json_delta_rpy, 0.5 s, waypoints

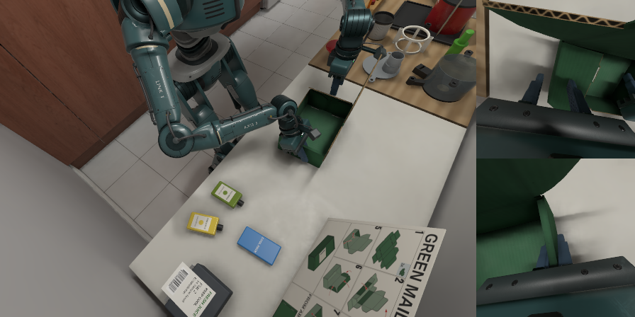R 503 -119 26, 49 4 -87, 7 -100 0, 9. L 470 109 133, 6 2 -100, 7 -100 -1, 44. Base. Camera 600 -526 710, -35 35 -87, 79 61 -8

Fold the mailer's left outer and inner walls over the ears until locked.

{"right": {"position": {"x": -0.4, "y": 1.2, "z": -4.7}, "rotation": {"roll": 0.3, "pitch": -1.4, "yaw": -0.1}, "grip": 0.00}, "left": {"position": {"x": 10.8, "y": -17.0, "z": -37.9}, "rotation": {"roll": 0.9, "pitch": -15.1, "yaw": -0.2}, "grip": 0.66}}
